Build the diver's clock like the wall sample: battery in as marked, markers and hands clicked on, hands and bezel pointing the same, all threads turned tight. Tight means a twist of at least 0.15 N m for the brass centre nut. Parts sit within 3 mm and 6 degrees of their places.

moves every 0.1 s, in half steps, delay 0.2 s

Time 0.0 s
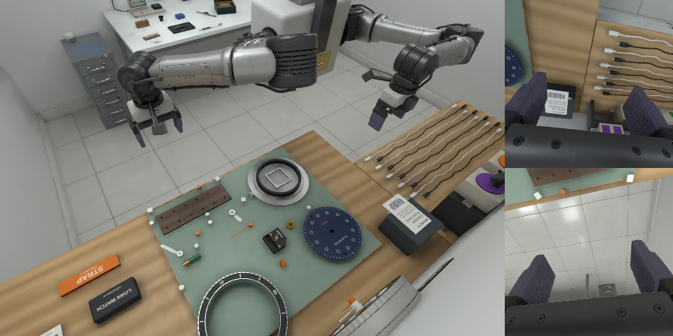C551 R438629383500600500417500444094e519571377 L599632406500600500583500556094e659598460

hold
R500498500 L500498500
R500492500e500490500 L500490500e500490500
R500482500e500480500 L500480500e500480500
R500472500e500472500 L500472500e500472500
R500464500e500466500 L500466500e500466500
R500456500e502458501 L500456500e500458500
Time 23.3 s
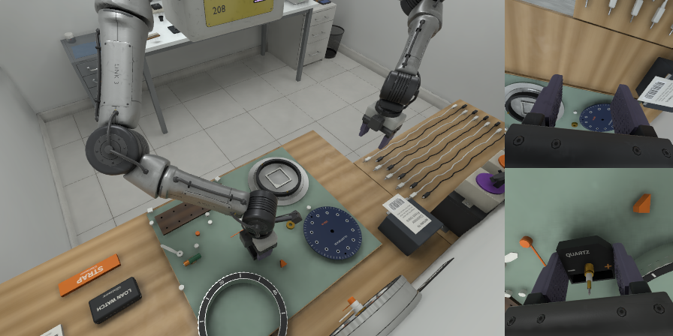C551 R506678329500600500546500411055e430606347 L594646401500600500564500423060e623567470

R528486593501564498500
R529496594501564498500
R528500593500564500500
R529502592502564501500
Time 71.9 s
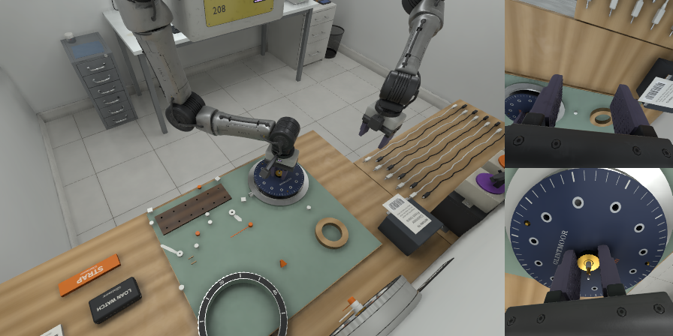C551 R524679391500600500408500539028e447638421 L594646401500600501564500423060e623566469

R500500500500472500500e492502471
R500500500500430500500
R498500496500402500500
R500500497500394500500
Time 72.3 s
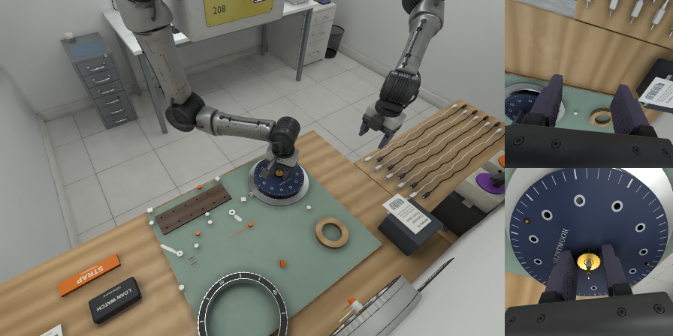C551 R524679391500600500407500537033e447638419 L594646401500600501564500423060e623566469

R500500500500394500500
R500500500502394501500e489486417
R498500499502394501500
R500500497500394500500
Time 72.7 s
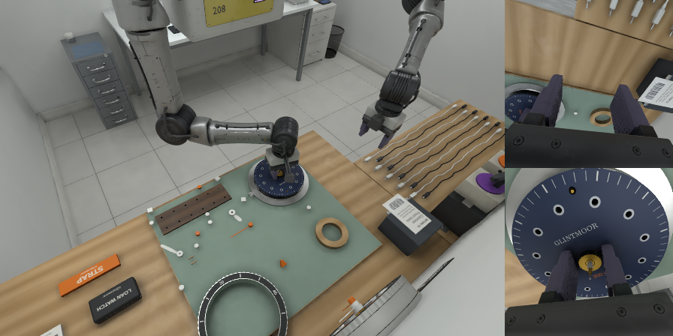C551 R524679391500600500409500459033e443637403 L594646401500600501564500423060e623566469

R500500500501394498500
R500500500502394501500
R500500500500394500500
R500500500500394500500
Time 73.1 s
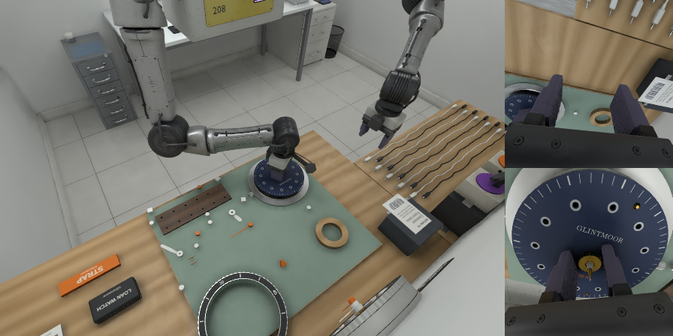C551 R524679391500600500464500407033e442633387 L594646401500600501564500423060e623566469

R500500500502394501500
R501500498502394501500
R501500498501394498500
R500500500501394498500
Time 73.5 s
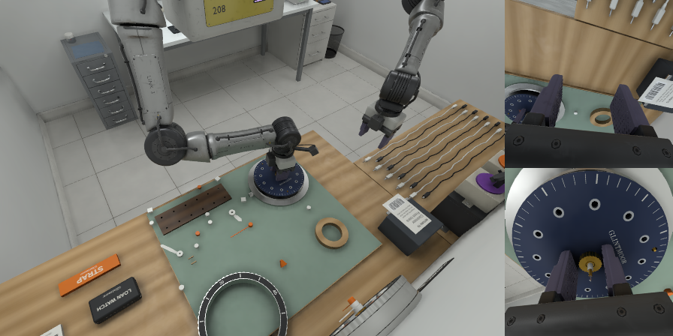C551 R524679391499600500540500409033e444627373 L594646401500600501564500423060e623566469

R499498502500394500500
R500498500500394500500
R501500498500394500500
R501500498500394500500
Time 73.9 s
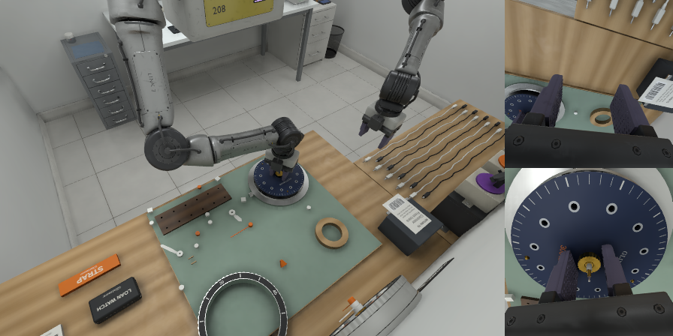C551 R524679391500600500593500464033e448620363 L594646401500600501564500423060e623566469

R500500500500394500500
R500498500502394501500
R500500500502394501500
R500500500500394500500
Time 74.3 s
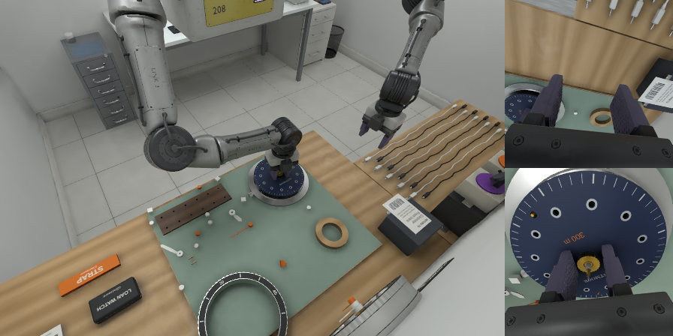C551 R524679391500600499592500540033e454612354 L594646401500600501564500423060e623566469

R500500500500394500500
R500498500500394500467
R500500500500420500500
R500500500500462500500
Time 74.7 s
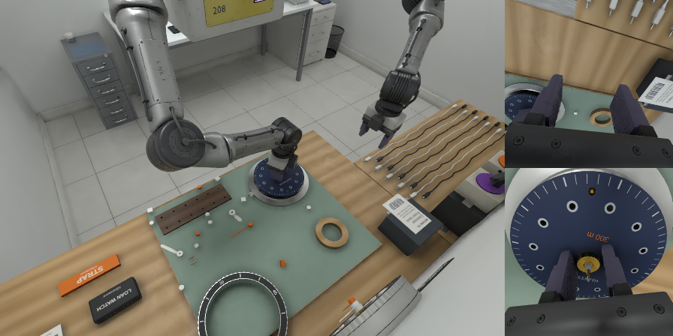C551 R524679391500600499537500593033e460604348 L594646401500600501564500423060e623566469

hold
R500500500
hold
hold
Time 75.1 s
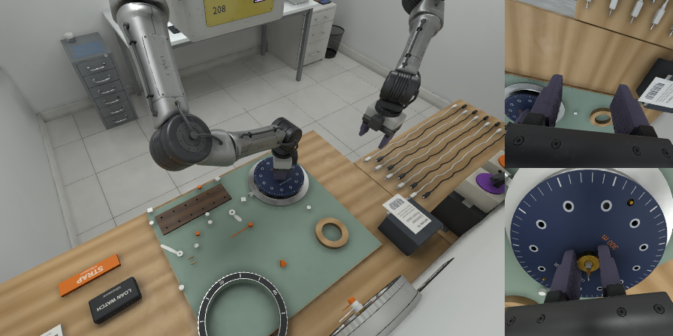C551 R524679391500600499502501600024e464600346 L594646401500600501564500423060e623566469

R500500500500544500500
R500500500500588500500
R499500502500606500500
R502500501500606500500
R502500501501606498500
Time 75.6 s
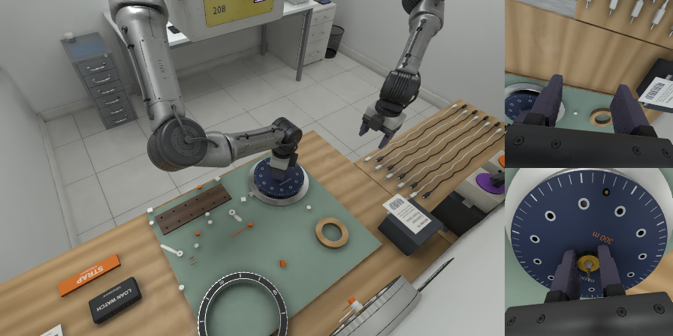C551 R524679391500600499541501591024e461603348 L594646401500600501564500423060e623566469

R500500500501606498500
R499500502500606500500
R502500501500606500500
R502500501500606500500
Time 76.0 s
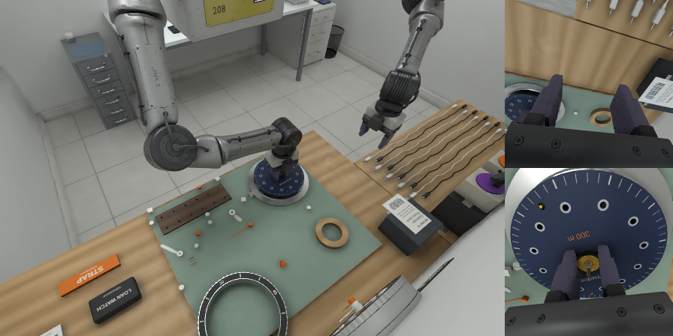C551 R523679391500600500593500536024e454611354 L594646401500600501564500423060e623566469

R500500503500606500500
R500500503500606500500
R502500501500606500500
R502500501498606499500
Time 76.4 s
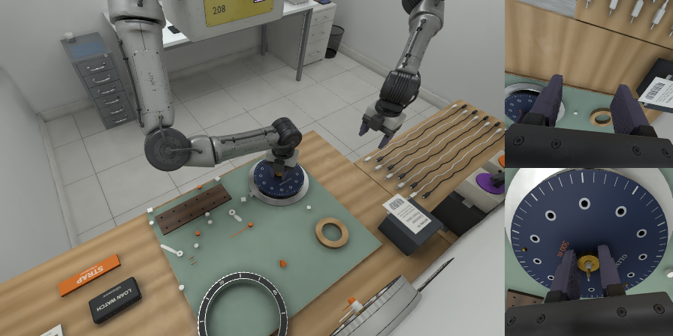C551 R523679391499600500595501469024e449619362 L594646401500600501564500423060e623566469

R502500501498606499500
R502500501500606500500
R503500502500606500500
R503500502500606500500
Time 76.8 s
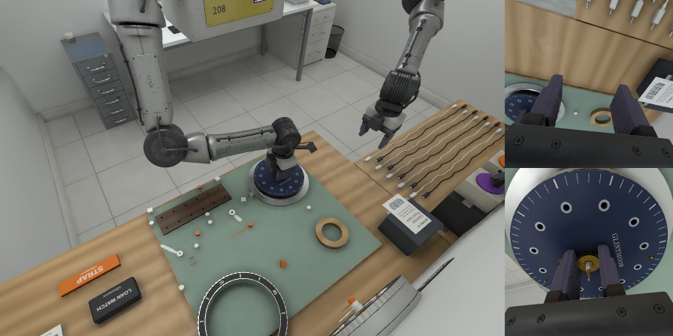C551 R523679391500600500536500407024e444627372 L594646401500600501564500423060e623566469

R502500501500606500500
R502500501498606499500
R502500501498606499500
R502500501500608500500e501518568
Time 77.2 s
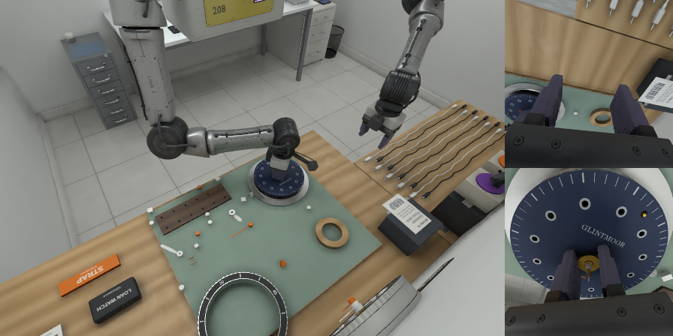C551 R523679391499600500460500408024e442633386 L594646401500600501564500423060e623566469

R502500501501602498500
R500500500500478500500
hold
hold
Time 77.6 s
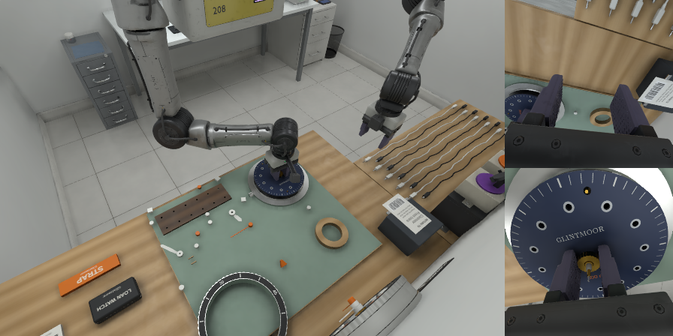C551 R523679391500600501412500452025e442637400 L594646401500600501564500423060e623566469

hold
hold
hold
R501500498500542500500
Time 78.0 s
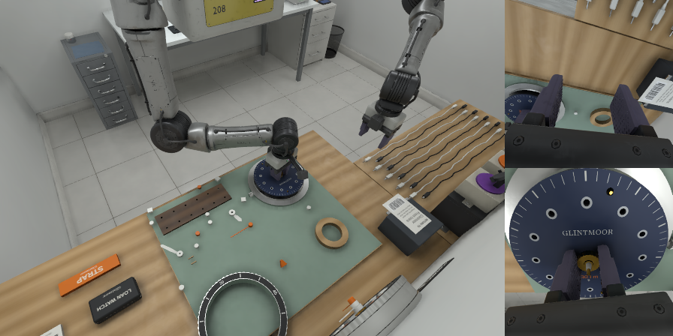C551 R523679391499600500428500431024e442635395 L594646401500600501564500423060e623566469

R501498498500584500500
R500500500500500500500
hold
hold
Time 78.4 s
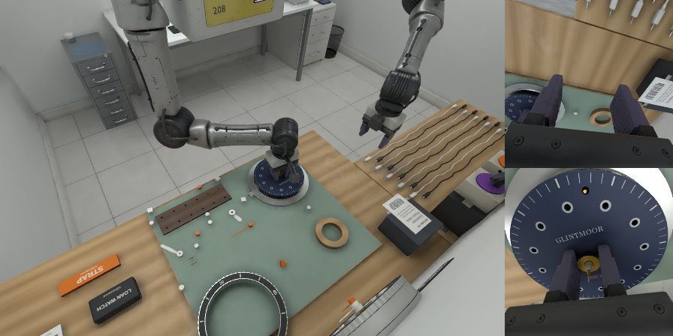C551 R523679391499600501410500456025e443637401 L594646401500600501564500423060e623566469

R502500501
hold
hold
hold
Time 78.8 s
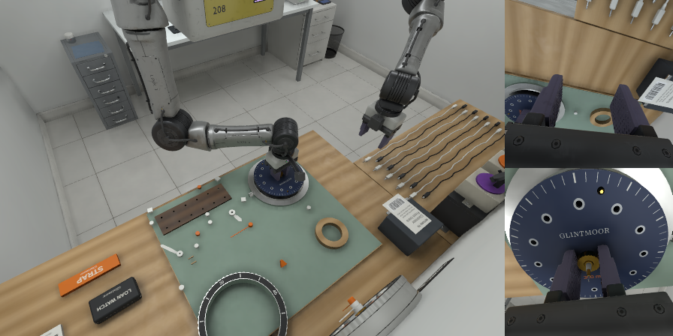C551 R523679391499600501421500439024e442636397 L594646401500600501564500423060e623566469

R500500500500530500500
R500500500500556500500
R500500500500546500500
R500500500500518500510
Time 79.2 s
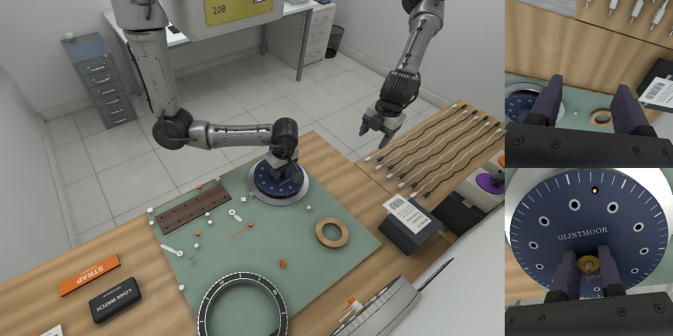C551 R523679391499600501413500450025e442636399 L594646401500600501564500423060e623566469

R500500500500504500500
hold
hold
hold
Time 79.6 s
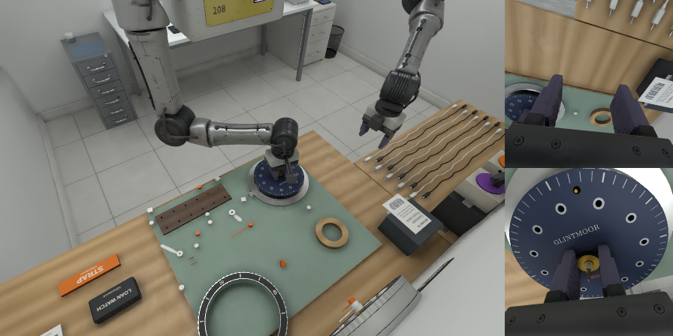C551 R523679391500600501407500462029e443637403 L594646401500600501564500423060e623566469

hold
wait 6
R498482499500500500490
R498460499
R501430498
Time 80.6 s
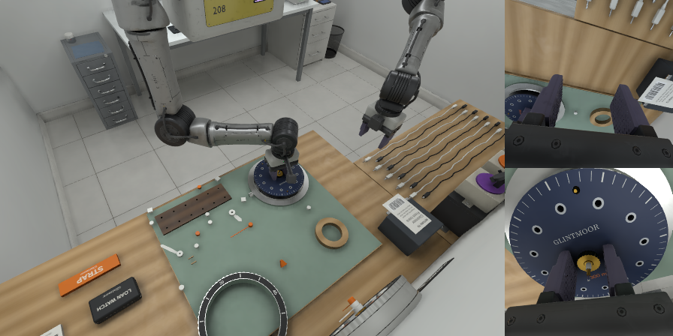C551 R523679391499600501407500463035e443637403 L594646401500600501564500423060e623566469

R501408498500498500500e513496482
R492400494500488500500
R484400485500478500500e498478409
R470422477500462500500e478456346
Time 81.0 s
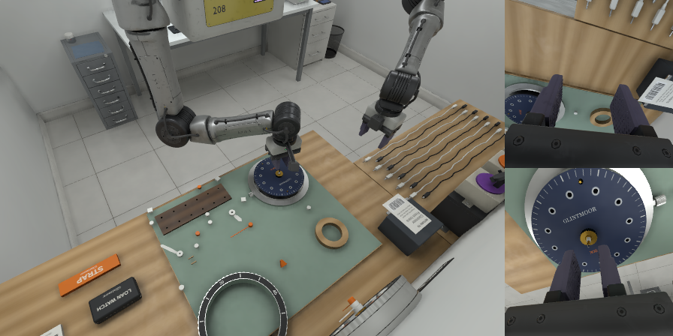C551 R523663391500600501408500461025e444637402 L594646401500600501564500423060e623566469

R453456462499444502500e456438332
R440484460500434503500e443426350
R440496463502430501500e441416368
R443500460502430501500e441420396
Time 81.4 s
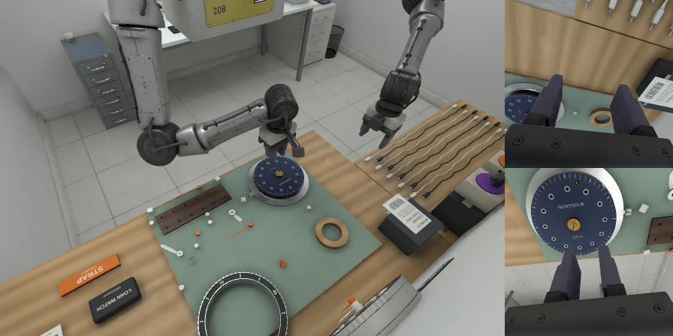C551 R517649386500600500421500439025e440629376 L594646401500600500564500423060e623566470

R442502457502430501500e439434427
R442504461502430501500
R443508462500430500500
R448530463501436498500
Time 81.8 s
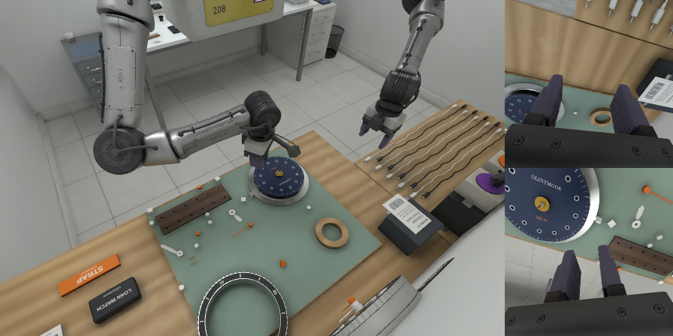C551 R504649377500600500467500406025e428613354 L594646401500600500564500423060e623566469

R455566466501444498500e444482498
R468594479500462500500e465506516
R486604492500482500500
R498590499
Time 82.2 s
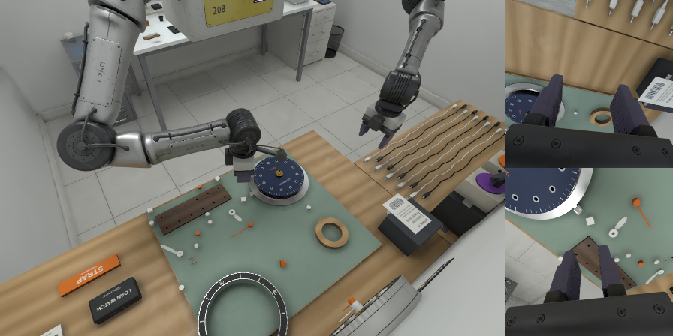C551 R493658369500600500511500401025e415605349 L594646401500600500564500423060e623566469

R500564500
R500536500
R500514500
hold
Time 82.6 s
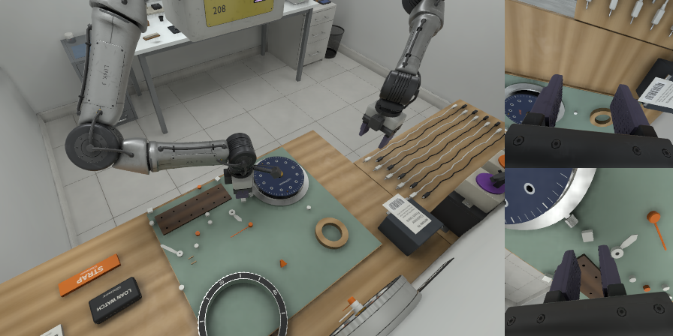C551 R492675369500600501515501401025e414610354 L594646401500600501564500423060e623566469

hold
R500514500
R500528500499502502500
R500536503
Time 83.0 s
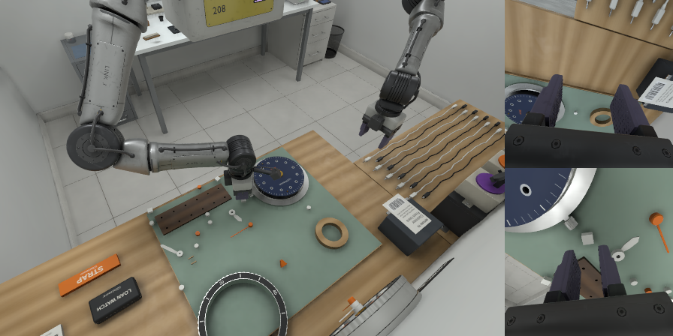C551 R492676369500600500515500401025e414610354 L594646401500600501564500423060e623566469

R499534502
R498530499
R500524500
R502514501
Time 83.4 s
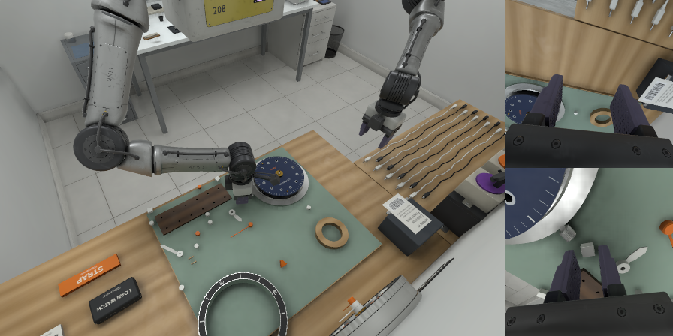C551 R492684369499600500514500401025e416613356 L594646401500600501564500423060e623566469

R500506500
hold
R498500499500500500475
hold
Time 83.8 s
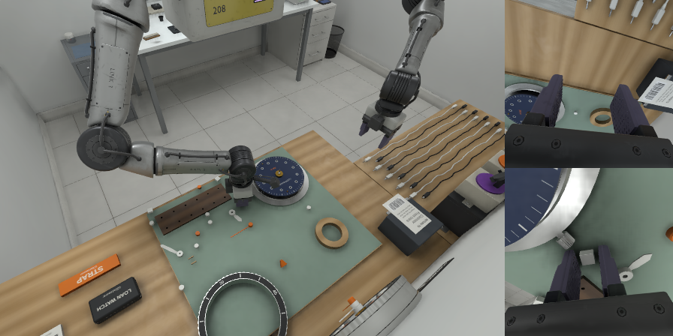C551 R492686369500600500514500401025e416614357 L594646401500600501564500423060e623566469

hold
hold
hold
hold
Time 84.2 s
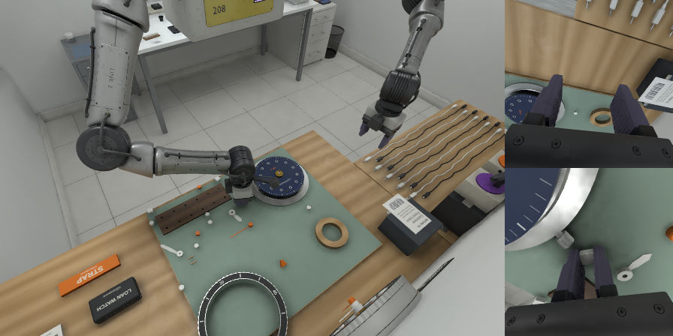C551 R492686369500600500514500401014e416614357 L594646401500600501564500423060e623566469

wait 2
R502482501
R506464505500496500500
R525448516500480500500
R546444532500464500500
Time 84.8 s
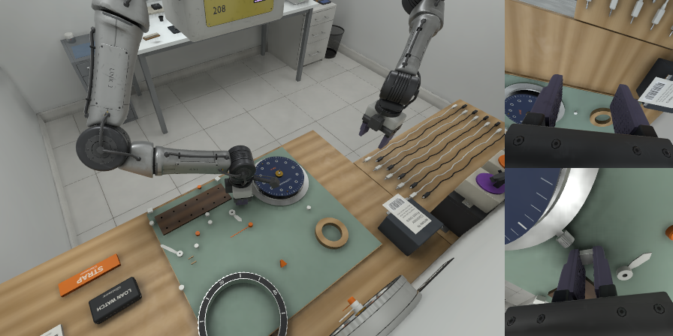C551 R492686369500600500514500401014e416613357 L594646401500600501564500423060e623566469

R562464544500452500500
R565490546500450500500
R551506538500460500500
R534510525500472500500
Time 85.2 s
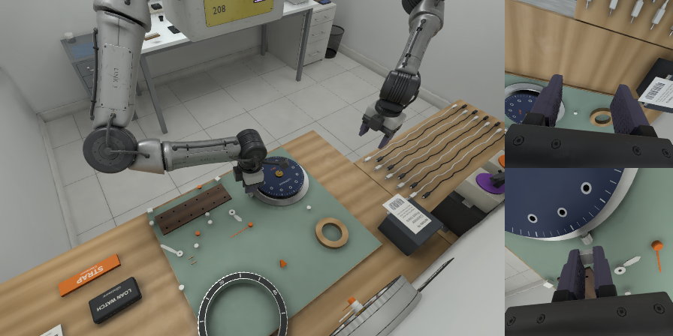C551 R501675375500600500537500407014e424613354 L594646401500600501564500423060e623566469

R516506512500486500500
R505502504
hold
hold
